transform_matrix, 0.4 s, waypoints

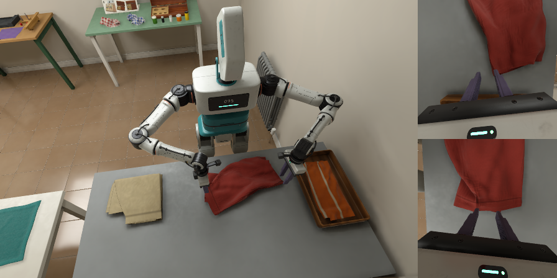R 439 -168 91, 6 4 -100, 100 4 7, 51. L 466 252 122, 12 -13 -98, -99 -7 -11, 39. Base. Camera 869 -157 1143, -58 4 -82, 12 99 -4
right matrix: -0.046 0.997 0.063 0.439 0.998 0.044 0.041 -0.168 0.038 0.065 -0.997 0.091; gripper: 0.051
left matrix: 0.059 -0.991 0.122 0.466 -0.989 -0.074 -0.128 0.252 0.136 -0.113 -0.984 0.122; gripper: 0.039
base: 0.000 0.000 0.000

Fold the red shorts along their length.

right matrix: 0.028 1.000 0.007 0.404 0.996 -0.029 0.088 -0.179 0.088 0.005 -0.996 0.093
left matrix: 0.000 -0.996 0.090 0.475 -0.985 -0.015 -0.170 0.249 0.171 -0.088 -0.981 0.134
